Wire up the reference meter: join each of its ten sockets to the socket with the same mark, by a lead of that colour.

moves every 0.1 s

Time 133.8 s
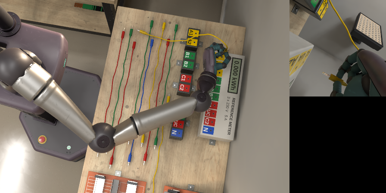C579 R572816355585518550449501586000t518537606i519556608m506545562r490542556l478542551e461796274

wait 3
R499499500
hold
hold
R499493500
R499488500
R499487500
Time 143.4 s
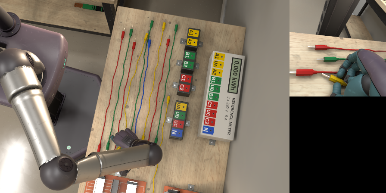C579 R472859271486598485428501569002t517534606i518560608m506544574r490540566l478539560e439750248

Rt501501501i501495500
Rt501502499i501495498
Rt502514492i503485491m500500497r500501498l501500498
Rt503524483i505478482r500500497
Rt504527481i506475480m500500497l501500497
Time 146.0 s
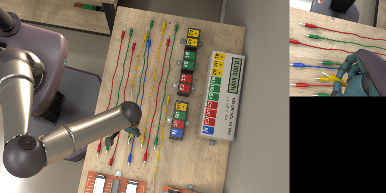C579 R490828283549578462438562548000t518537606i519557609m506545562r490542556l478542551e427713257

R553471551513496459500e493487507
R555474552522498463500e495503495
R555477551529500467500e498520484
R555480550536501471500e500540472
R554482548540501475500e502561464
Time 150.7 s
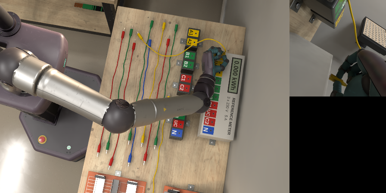C579 R572827356584519551448504585000t518537606i519557609m506545562r490542556l478542551e477758286

R498507499e500510499
R498509499
R498510499
R498511499
R498512499
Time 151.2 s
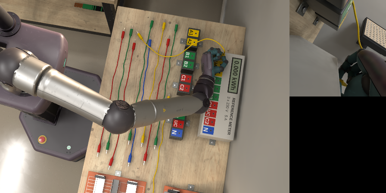C579 R572830356584519551448504585000t517537606i519557609m506545562r490542556l478542551e477762286

R498513499
R498510499
hold
R498504499
R499499500
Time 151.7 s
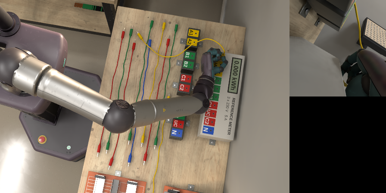C579 R572831356584519551448503585000t516537606i518557609m506545562r490542556l478542551e477763287

R499498500
hold
R499498499
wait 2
R498498499t502514491i503485490
Rt499500500i500499500
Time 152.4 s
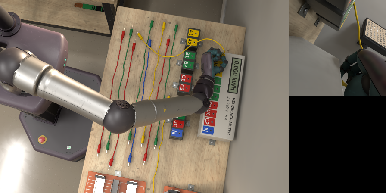C579 R572830356584520551448504585000t517537606i519557609m506545562r490542556l478542551e477762286

R497498498t500498500i500502500
R497497498t500496500i500504500
R493488497501500500500t500492501i499508499m500499503r500499502l500499501
R487477495503500501500t500493501i499508499m500499506r501497503l501497503
R475461495509502504500t500496500i499504499m500500507r500499506l500499504e484475472
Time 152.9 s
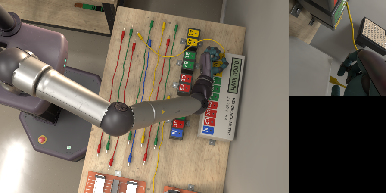C579 R571828355584519551448503585010t517530607i518565608m506544565r490541558l478541552e476759284

R463451496517505509500m500500506r500499504l501499503e475475460
R453450501526509514500m500500506r500500503l500501504
R448455505532513519500i500499500r500500502l501499504
R449465510535515523500m500500503r500500502l501499504
R451473512536516525500t500501500r500500502e463535456
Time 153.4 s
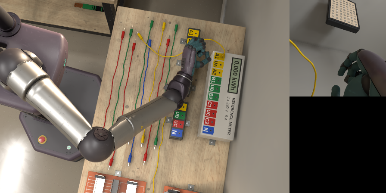C579 R552809356587520544467458585011t517529607i517565608m506544574r490540563l479539559e463753266

R454481514536516527500r500500502
R456487515535515528500r500500502
R457491516534514530500
R458494516532514531500
R457498517530513533500
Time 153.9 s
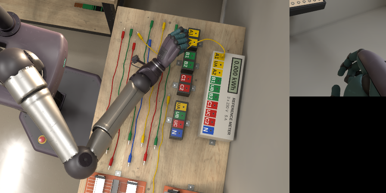C579 R534805362585535538509417555010t517530607i517565608m506544574r490540566l479539559e449774254

R457501518525513535500
R456506520516511535500
R456510522504508534500
R456516523490505531500
R456520523477502528500
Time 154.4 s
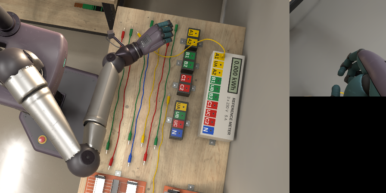C579 R516809371567566534553425540010t517530607i517565608m506544574r490540566l479539559e451773256

R456526524467500525500
R456532524461499523500e555408575
R457541524459500524500e552426591
R459550523460502525500e546451597
R466559519467506527500e538482590
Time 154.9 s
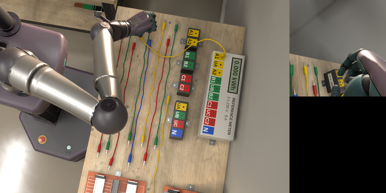C579 R499826380538592491571477566010t517530607i517565608m506544574r490540566l479539559e473741284

R472564515476509528500e529508573
R481559509486511524500e520523547
R489548505494511518500
R494530501498507511500
R497515500500504505500
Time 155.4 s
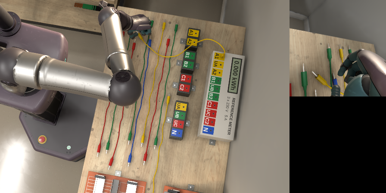C579 R492846383510596473581508558010t517530607i517565608m506544574r490540566l479539559e482747304

hold
hold
hold
R500503499505499505500
R501508499511499512500
R502519498519498522500e488520452
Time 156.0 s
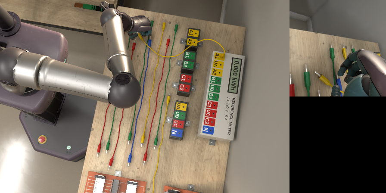C579 R492848383504597477581510558010t517530607i517565608m506544574r490540566l479539559e482749301

R502527498525498529500
R503529499523498526500
R503524500518499518500t500504500i501495500
R502515501
R500508500505500504500t500504500i501495500
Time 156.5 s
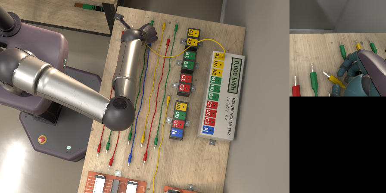C579 R492859384474597504575517564005t517532607i518561608m506544574r490540566l479539559e477757287

Ri500495500
Rt500502500i500495500
Rt500502500i500495500
Rt501503497i501496497
Rt502514491i503487491m500500498r500501498l500501498
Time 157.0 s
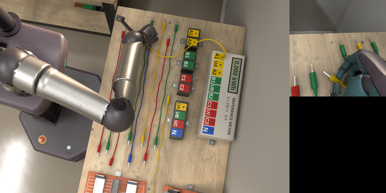C579 R492859384473596505575517564001t518534607i518557608m507544574r490540566l479539559e477758287

Rt503523484i505479483m500500497r500500497l500500497
Rt503525483i505478482m500500497
R498498499t504525483i506476482m500500497r500500497l501500497
R498491499m500500497r500500497
R498481500i506476481m500500497l501501498e498486498
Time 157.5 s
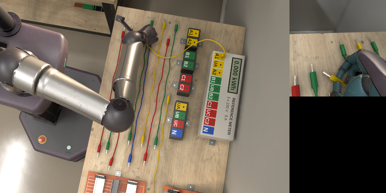C579 R492859383473596505575517564000t518536606i519556608m507544569r490540561l479539555e477757287

R499473500t502522485i505479483m500500497r500500497l500500498
R499471500t501518489i504482487m500500497l500500498
R498478499t501514492i503485490m500500497r500501497l500500498
Rt501511494i503488492m500500497r500501497l500501498
Rm500500497l500501498
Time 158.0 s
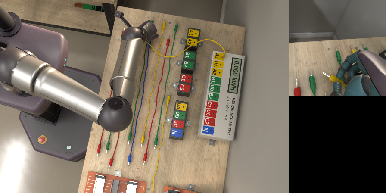C579 R492850384473596505575517564000t518536606i519556608m507544565r490541557l479540552e476749286

hold
Rm500501498r499502499l500501499
hold
hold
R501491500497498497500
R504482500494495493500
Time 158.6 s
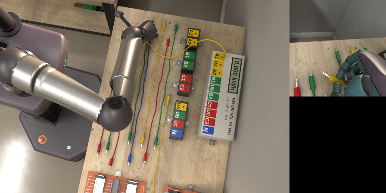C579 R492849383474597504574517565000t518536606i519556608m507545562r490542556l478541551e476749286

R509474501488490486500e502466520
R513472501482485480500e503461531
R518472501478481474500e503461539
R520475502476478470500t501513493i503486491m500500501r500501500e503465542
R522477501477477467500t501512494i503487492e501470540
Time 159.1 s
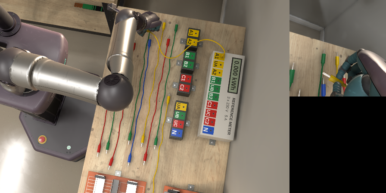C579 R500838383508596475563515577000t518536606i519556608m507545562r490543556l478541551e477734298

R522480501479476465500e501478536
R524481500481476464500e501486530
R525483500483476463500e502494523
R527483500486475463500e503501515
R529485499488474463500e504508505
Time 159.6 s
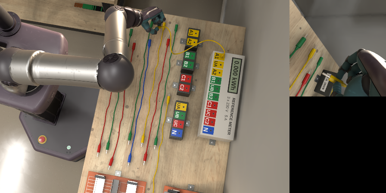C579 R513830382562570464540511591000t518535606i519556608m507545563r490543556l478541551e478728310

R531485499491472463500t502515492i504485489
R534486498494471464500t501513493i503486490
R536486498498470468500t502516491i504484488
R537487498501470472500t502518489i504482486
R538488498504470478500t503521487i505480484e495524455
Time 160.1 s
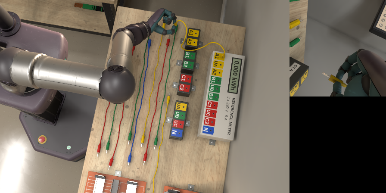C579 R529823383595531493505506600000t518536606i519556608m507545563r490543556l478541551e479733303

R538490498505471483500t504523484i506478481
R537493497505472489500t504525482i506476478
R535495497504474493500
R532500496503477497500i506476479
R529503495502480500500t503525483
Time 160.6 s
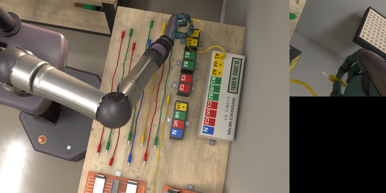C579 R544820383594517530469501595000t518536606i519556608m507545563r490543556l478541551e476744288

R522508496501485501500t503523484i506477480
R515511498500489502500t502519488i505480484m500501499r500501499l500501499
R507509500500493501500t502515491i504483487m500501498r500501498e504505507
Rt501511495i503487491e502504503
hold
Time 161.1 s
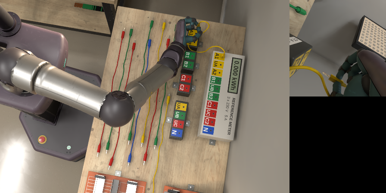C579 R549824383589518542457500590000t518536606i519556608m507546561r490544554l478542550e477747289

Rm500499501r500500501l500500501
hold
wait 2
R499503499499500500500
R499507499498500500500
R498516499497500499500
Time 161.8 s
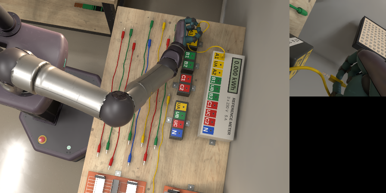C579 R549825383589519542457501590000t518535606i519556608m507545562r490544555l478543551e477747290

R498522500497500499500
R498523500
R499519499498500499500t501513493i503487492r500499500
R499514499
R499510499
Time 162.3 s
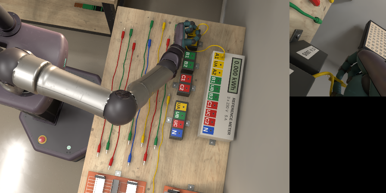C579 R549833383589519541457505590000t518535606i519556608m507545562r490543556l478542551e479752291

hold
hold
hold
hold
hold
R499502499
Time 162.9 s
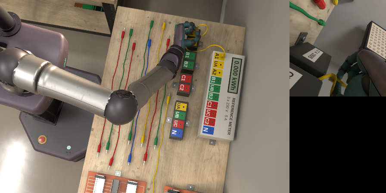C579 R549835383589519541457505590000t518535606i519556608m507545562r490543556l478542551e479754292

R499505499
R498509499
R498510499
R498512499t502516491i503484490
R499511499t503519489i504481487
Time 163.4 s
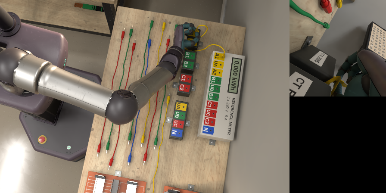C579 R549838383589519542457505590000t516536606i519556609m507545562r490543556l478542551e480756292

R498512499t504521486i505479484
R498514499t505524484i505477482
R498513499t506526482i506475480
R498509499t506527480i506474478
R498503499e499503497
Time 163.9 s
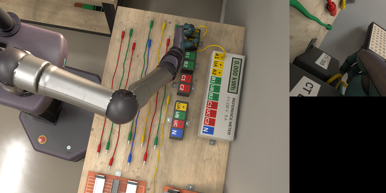C579 R549840383589519542457504590000t515536606i519556609m507545562r490543556l478542551e480758293

R499498500i507474478
R499497500
hold
hold
Rt505526481i506475479
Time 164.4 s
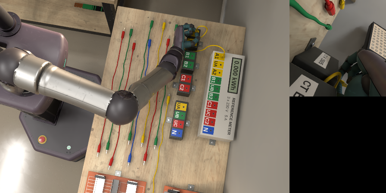C579 R549839383589520541457505590000t516536606i518556609m507545562r490543556l478542551e480757292

Rt504522485i505477483m500501499r499501499l501500499
R498498500t503518489i504481487m500501498r499501498l500500499
Rt503516491i503483489m500500499r500500499
R498498499t502508496i501493494m500499505r500498504l501498502
Rt501498500i499505498m500499507r500497509l501498505
R498498499t501494500i499509499m500499508r500499507l501497507
R493496496t501493500i499509499r500499504
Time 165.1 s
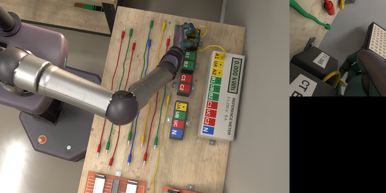C579 R549839383589519541457505590003t517534606i518559607m507544567r490541562l478540554e479757292

R487492490499499502500t500493501m500500503r500500502
R478488477497497505500t500498500i500502500m499499505r500500502l501500502
R469484462495493510500i500500501r500500502
R463484449491489516500r500500502l501500502
R460487439488485520500i500499500l500500502
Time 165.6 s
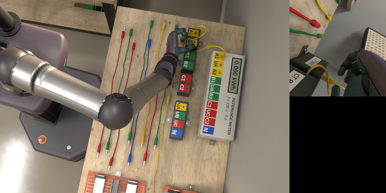C579 R540835373584529546451505587010t518529606i518565608m506543574r490541565l479539558e476744288

R461490432485483523500
R463494429482482525500r500499501
R465496428480481525500e490456526
R467498428478481524500e494469526
R468500428476480523500e498480525
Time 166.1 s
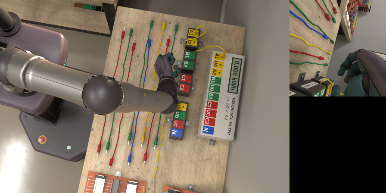C579 R523834346556564552430504571010t518529606i518565608m506543574r490540566l478539560e471721295

R469501429475480522500
R470503429473480520500e507495534
R471505430472480518500e512502547
R472507432471480516500e517510561
R473508433471480515500e519520569
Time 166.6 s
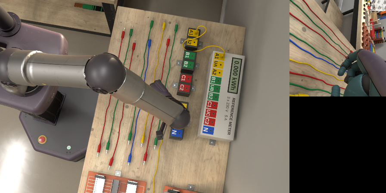C579 R509837317522591535412503548010t518529606i518565608m506543574r490540566l478539560e473719310

R473509434470480513500e518528573
R474511434470479512500e516539573
R475514436470480510500e513548571
R476517438470480508500e510557568
R480520447474483505500e506558558
